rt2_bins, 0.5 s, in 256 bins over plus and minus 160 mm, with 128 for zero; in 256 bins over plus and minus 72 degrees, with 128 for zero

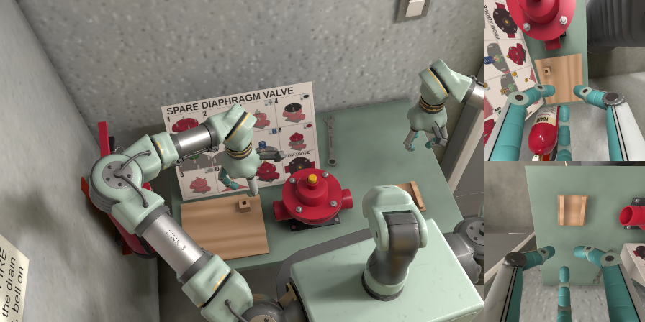R 435 -349 200, 0 0 -100, 63 78 0, 34, tips 0 -26 147, 22 13 147, -22 13 146. L 432 137 260, 0 0 -100, -98 -22 0, 35, tips 0 25 146, 22 -13 147, -22 -13 146. Camera -220 238 1307, 57 -9 -82, -29 -95 -10

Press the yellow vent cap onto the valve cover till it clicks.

1 128 128 128 128 128 128 193 128 128 128 128 128 128 128 128 128 128 128 128 128 128 128 192 128 128 128 128 128 128 128 128 128
